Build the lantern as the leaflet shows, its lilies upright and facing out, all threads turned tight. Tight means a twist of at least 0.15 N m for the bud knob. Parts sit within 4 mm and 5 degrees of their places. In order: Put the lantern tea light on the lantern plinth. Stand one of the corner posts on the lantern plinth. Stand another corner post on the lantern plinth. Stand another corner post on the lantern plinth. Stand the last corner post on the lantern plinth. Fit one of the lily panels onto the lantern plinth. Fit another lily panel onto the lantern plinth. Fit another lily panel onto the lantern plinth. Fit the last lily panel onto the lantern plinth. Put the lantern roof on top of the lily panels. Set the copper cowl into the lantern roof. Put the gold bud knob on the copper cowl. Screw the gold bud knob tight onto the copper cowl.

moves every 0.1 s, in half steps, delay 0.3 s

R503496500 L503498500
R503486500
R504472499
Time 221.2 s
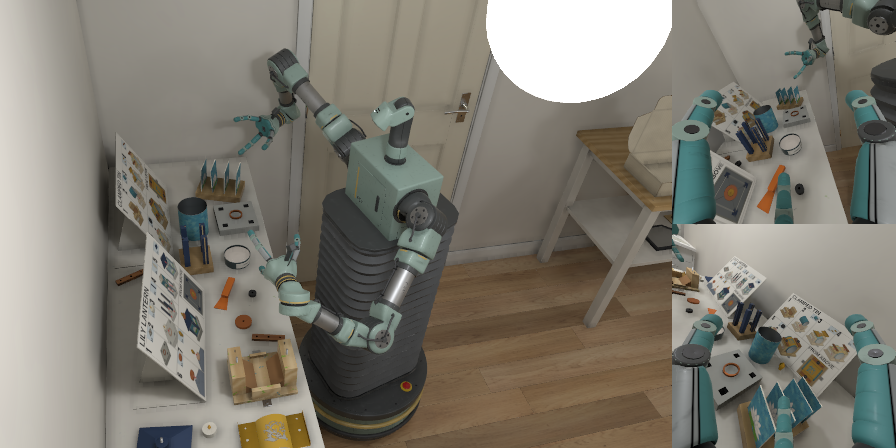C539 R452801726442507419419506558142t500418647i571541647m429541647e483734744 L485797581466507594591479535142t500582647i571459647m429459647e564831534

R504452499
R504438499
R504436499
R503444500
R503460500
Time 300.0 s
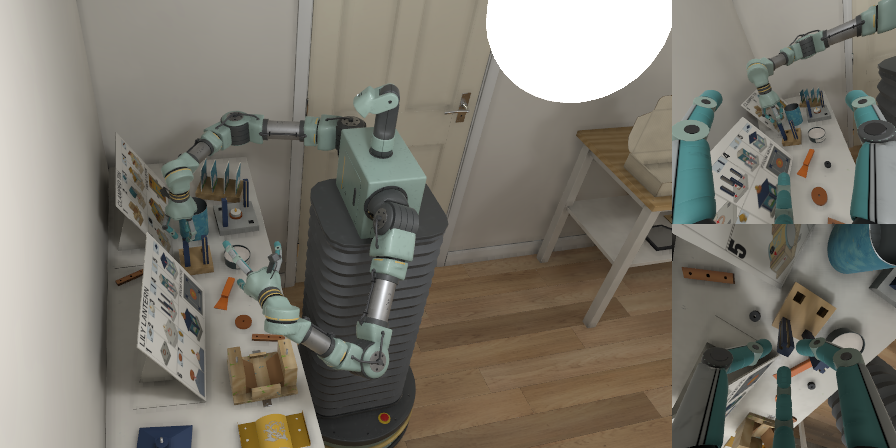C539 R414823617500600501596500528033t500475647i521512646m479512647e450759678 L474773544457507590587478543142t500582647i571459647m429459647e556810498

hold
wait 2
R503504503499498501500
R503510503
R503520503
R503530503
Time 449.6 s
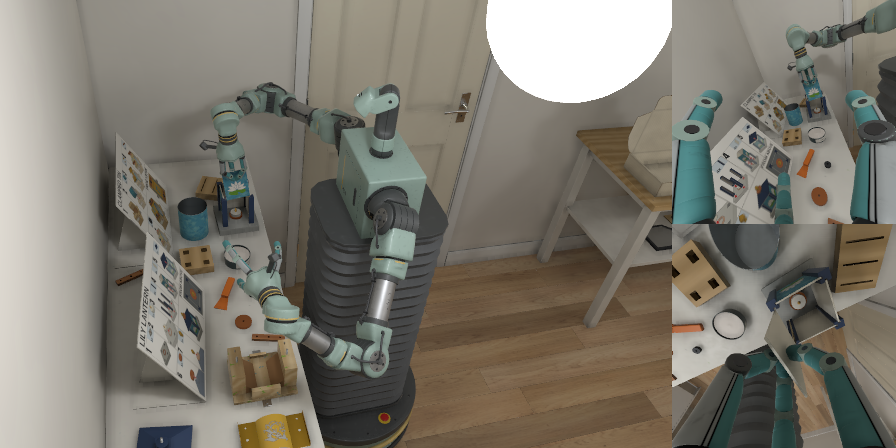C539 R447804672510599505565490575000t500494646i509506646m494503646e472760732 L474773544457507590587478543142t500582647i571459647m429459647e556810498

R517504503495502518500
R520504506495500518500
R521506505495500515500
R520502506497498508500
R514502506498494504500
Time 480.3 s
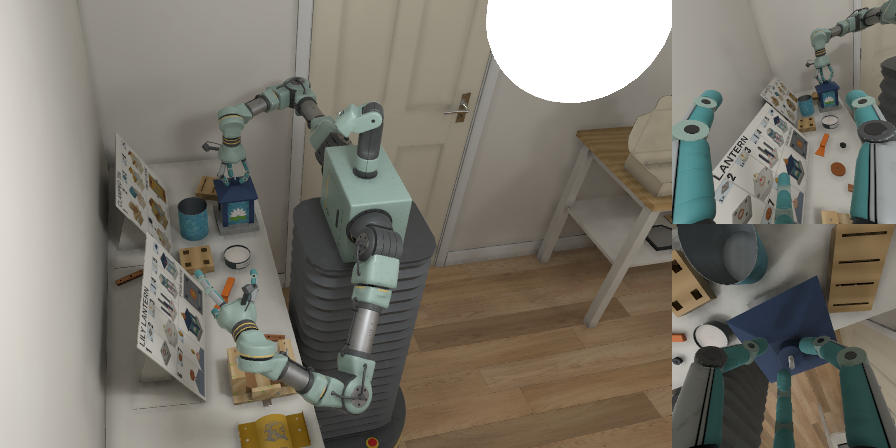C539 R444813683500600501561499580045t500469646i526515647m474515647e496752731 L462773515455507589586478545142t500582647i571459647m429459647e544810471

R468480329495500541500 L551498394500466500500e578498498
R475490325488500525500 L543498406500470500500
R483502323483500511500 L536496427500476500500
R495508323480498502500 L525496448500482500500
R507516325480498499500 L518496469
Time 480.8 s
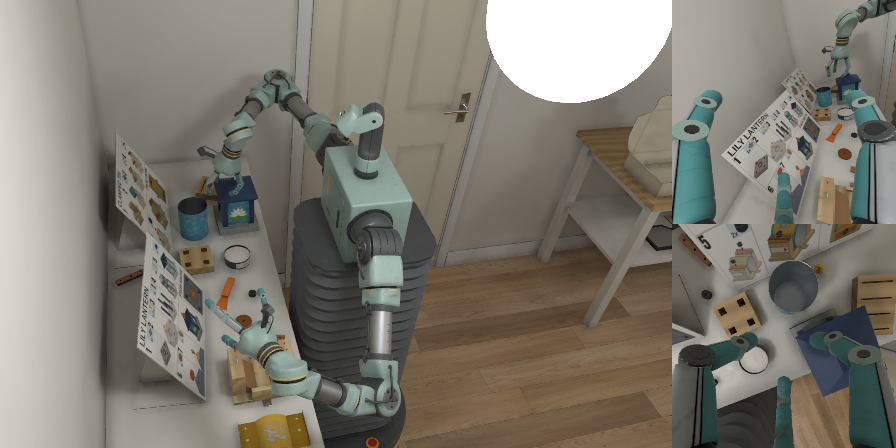C539 R436806655471596504559515580067t500458646i536521647m464521647e479742721 L471773495437507577575478563142t500582647i571459647m429459647e561809469

R520520327480498497500
R534528330482498495500
R545534333482498495500
R559540339483498494500
R568546345485500493500
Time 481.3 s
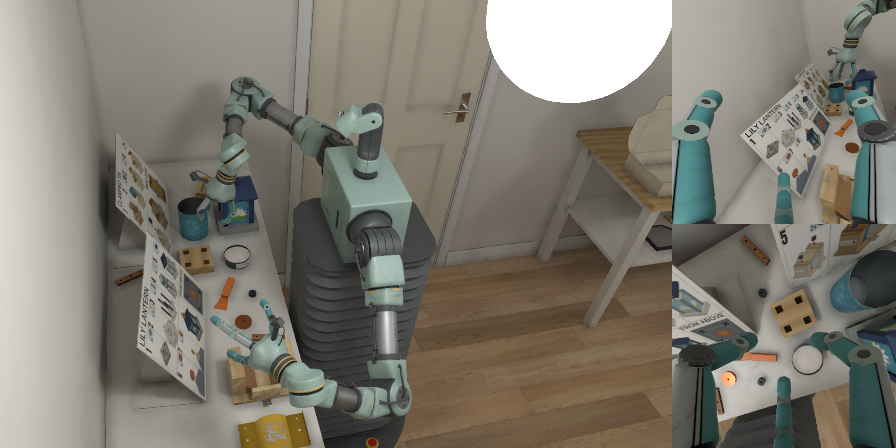C539 R435808621469595493558525578068t500458646i536521647m464521647e455738697 L474773486430507571568478570142t500582647i571459647m429459647e568809469

R577554352492500486500
R584562359501500477500
R591572369515500466500
R592582379526502461500
R586600396526500461500
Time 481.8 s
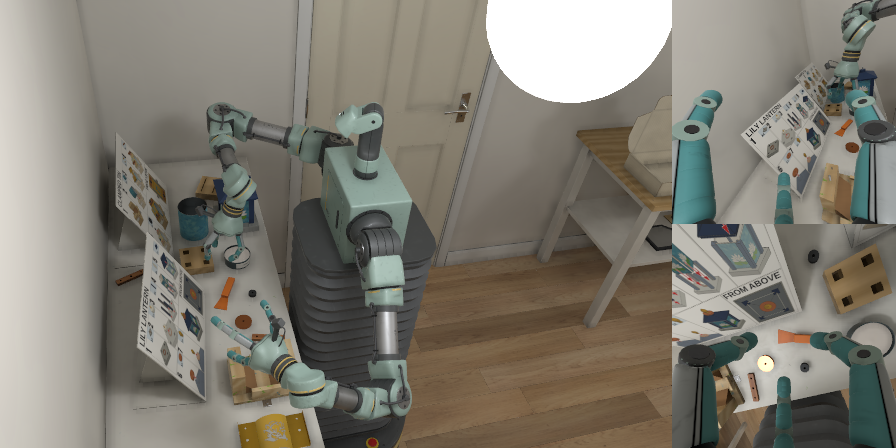C539 R447817589475595484559528576068t500458646i536521647m464521647e441746667 L474773486430507571568478570142t500582647i571459647m429459647e568809469

R577618416521500469500
R557628446512500480500
R535624473
R517602492
R507574499
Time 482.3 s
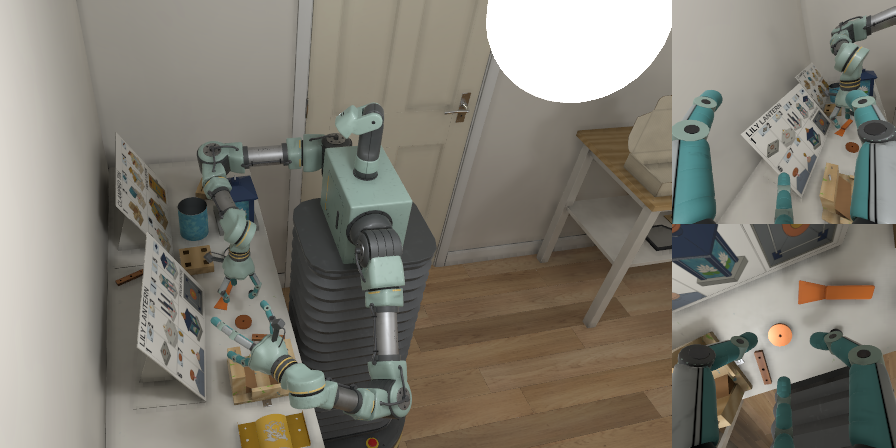C539 R464836568497600499563502578068t500458646i536521647m464521647e439760635 L474773485430507571568478570142t500582647i571459647m429459647e568809469

R503546500
R501524501
R501510501
hold
hold
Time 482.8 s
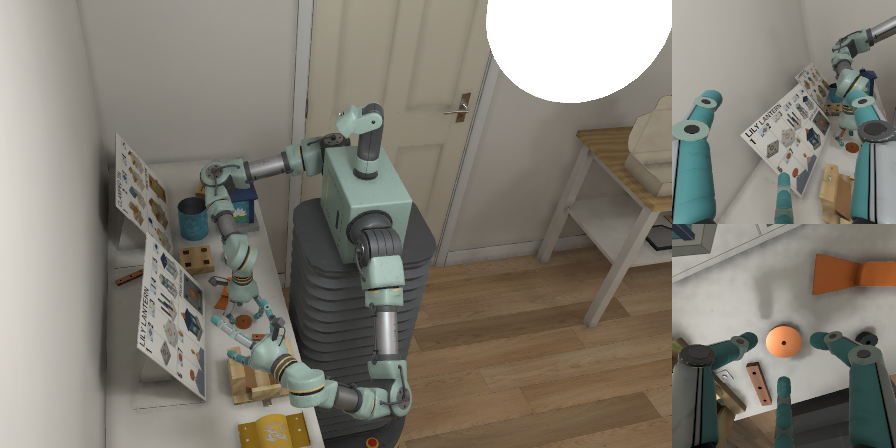C539 R467854566500600501563500578068t500458646i536521647m464521647e442774628 L474773486430507571568478570142t500582647i571459647m429459647e568809469

R501498504
hold
hold
hold
hold
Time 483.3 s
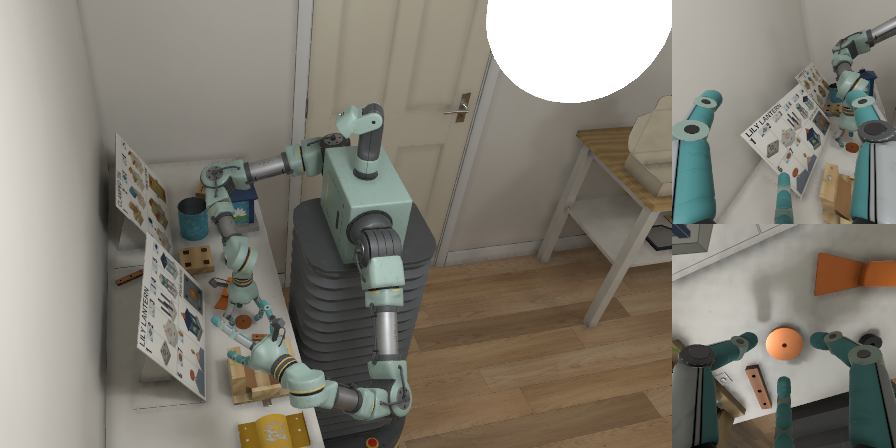C539 R467855565500600500563500578068t500458646i536521647m464521647e442776628 L474773486430507571568478570142t500582647i571459647m429459647e568809469

hold
R501498504
R500498506
hold
R500498506
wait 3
R501502499
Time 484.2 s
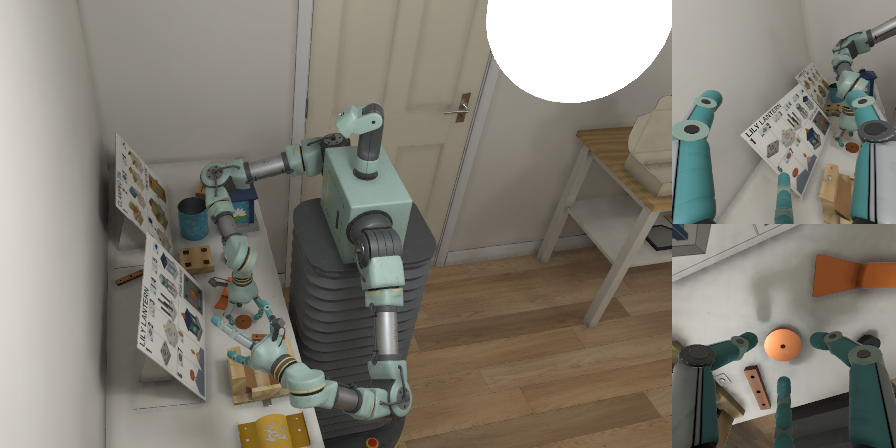C539 R466855566500600500563500578068t500458646i536521647m464521647e442776629 L474773486430507571568478570142t500582647i571459647m429459647e568809469

R503506497t500504500i497498500m503498500
R503516497499500499500t500503500i496497499m504498499
R501524499i498499500m502499500
R501528501t500503499i496498499m504498499
R501528501t500507499i491495498m509495498
R501522501t500504500i496498500m504498500
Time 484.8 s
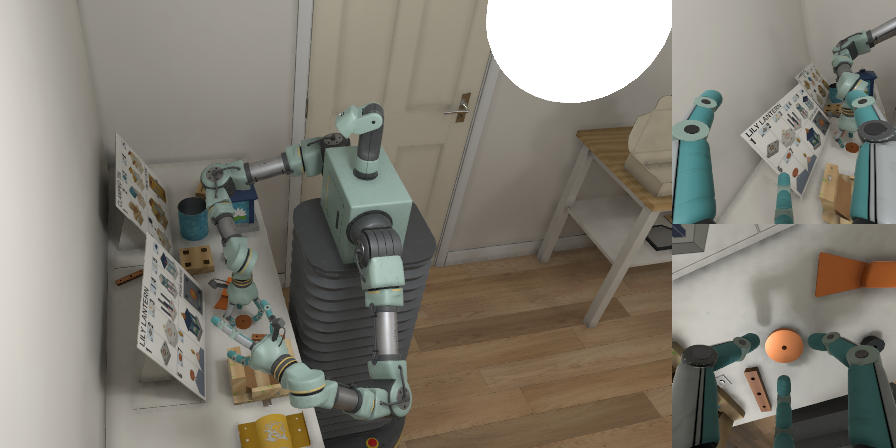C539 R467856565500600500563500578062t500461646i533519646m467519646e443776629 L474773486430507571568478570142t500582647i571459647m429459647e568809469

R501516501t500503501i497498501m502498501
Rt500503501i498499501m502499501
R501504504i497498501m503498501
Rt500504500i501500500m499501500
Rt500505500i501500500
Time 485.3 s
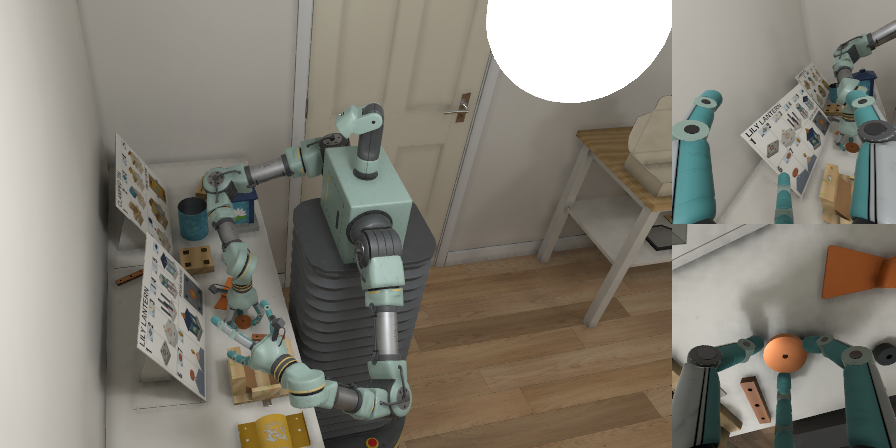C539 R467861565501600500563500578050t500466646i528516646m471516646e444780629 L474773486430507571568478570142t500582647i571459647m429459647e568809469

Rt500502499i496498499m504498499
Rt500505498i491495497m511494497
Rt500509497i485492495m516491495
R501500501t500510497i485492495
R501496501
R501474501
R501444501m514493495
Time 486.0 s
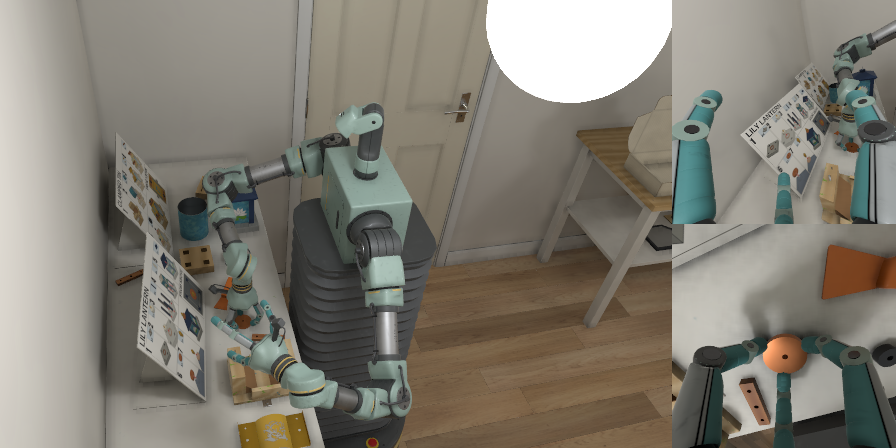C539 R467861565500600500563500578044t500470646i527515646m474515646e444780629 L474773486430507571568478570142t500582647i571459647m429459647e568809469

R501398501
R498364504
R490344515500500503500
R477344531498500507500
R455362557488502520500
R434386585477502531500
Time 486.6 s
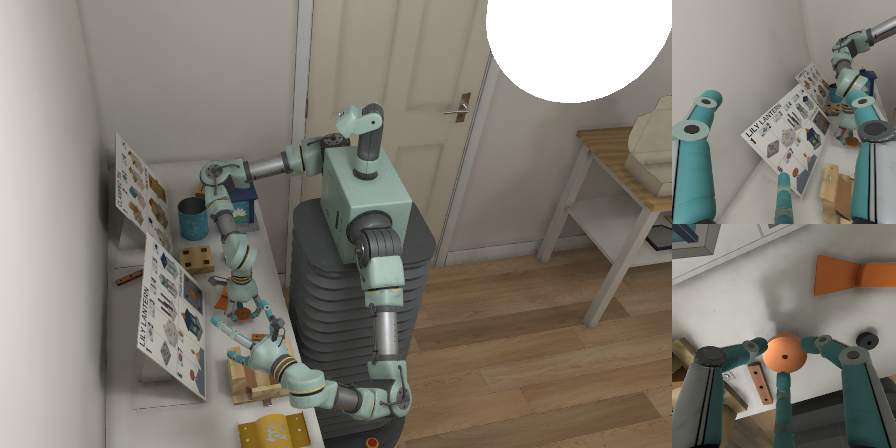C539 R466850565500600500563500578044t500471646i527515646m474514646e442772629 L474773486430507571568478570142t500582647i571459647m429459647e568809469

R421408608471502539500
R416424624469502540500
R417434634482502534500
R422440638494502522500i485494495m515494495
R430446644505504514500e546450653
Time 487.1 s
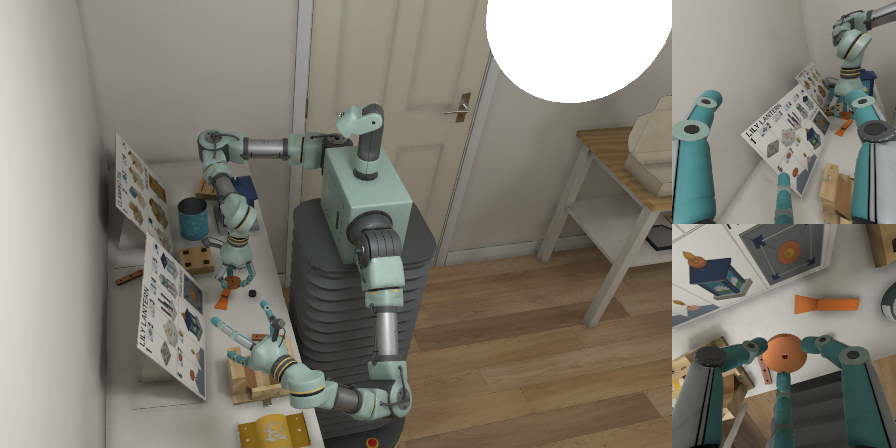C539 R457824576487599490563516576044t500471646i527515646m474514646e438753646 L474773486430507571568478570142t500582647i571459647m429459647e568809469

R437450648511504509500e556452646
R448454657514504506500e567458640
R458458662515504505500e577466639
R470462666517504503500e586478637
R483466668516506502500e596482630
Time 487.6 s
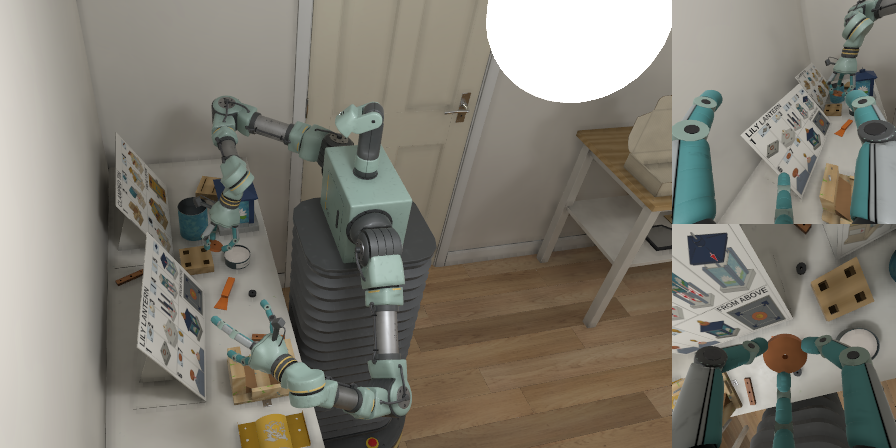C539 R441813602471595485560530574044t500471646i526515646m474515646e444744678 L474773486430507571568478570142t500582647i571459647m429459647e568809469

R496470670516506502500
R507474670517506500500
R517478669516504496500
R527482668513504490500
R534486666505502473500
